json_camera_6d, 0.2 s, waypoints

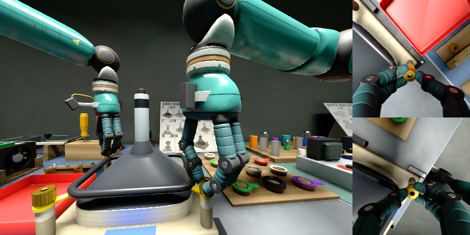R 45 89 177, 0 100 4, 60 3 -80, 10, tips 0 -14 145, 12 12 146, -12 13 147. L -191 84 326, -1 100 4, -77 -3 64, 10, tips 0 14 145, 12 -13 146, -12 -14 146. Base. Head -7 2. Camera 196, 0 -100 -4
{"right": {"position": [0.045, 0.089, 0.177], "rotation": [0.804, -0.023, 0.595, 0.595, 0.034, -0.803], "gripper": 0.010, "thumb": [0.000, -0.014, 0.145], "index": [0.012, 0.012, 0.146], "middle": [-0.012, 0.013, 0.147]}, "left": {"position": [-0.191, 0.084, 0.326], "rotation": [-0.643, 0.028, -0.766, -0.766, -0.031, 0.642], "gripper": 0.010, "thumb": [0.000, 0.014, 0.145], "index": [0.012, -0.013, 0.146], "middle": [-0.012, -0.014, 0.146]}, "base": [0.000, 0.000, 0.000], "head": [-0.121, 0.036]}

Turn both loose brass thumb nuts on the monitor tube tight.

{"right": {"position": [0.046, 0.089, 0.177], "rotation": [0.991, -0.006, 0.131, 0.131, 0.041, -0.991], "gripper": 0.000, "thumb": [0.000, 0.000, 0.139], "index": [0.012, 0.003, 0.142], "middle": [-0.012, 0.001, 0.142]}, "left": {"position": [-0.189, 0.084, 0.326], "rotation": [-0.933, 0.008, -0.359, -0.359, -0.034, 0.933], "gripper": 0.000, "thumb": [0.000, -0.001, 0.138], "index": [0.012, -0.002, 0.142], "middle": [-0.012, -0.003, 0.142]}, "base": [0.000, 0.000, 0.000], "head": [-0.120, 0.037]}
